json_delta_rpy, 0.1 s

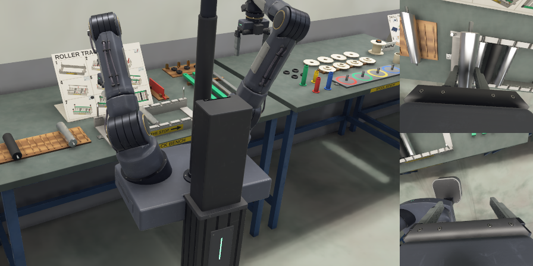R 294 -363 402, 0 0 -100, 0 -100 0, 110. L 543 112 152, 0 0 -100, 17 -98 0, 35. Base. Camera -1126 573 981, 77 -40 -49, -43 -90 6

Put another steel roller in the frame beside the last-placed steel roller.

{"left": {"position": {"x": -0.1, "y": -24.3, "z": -2.2}, "grip": 0.24}}
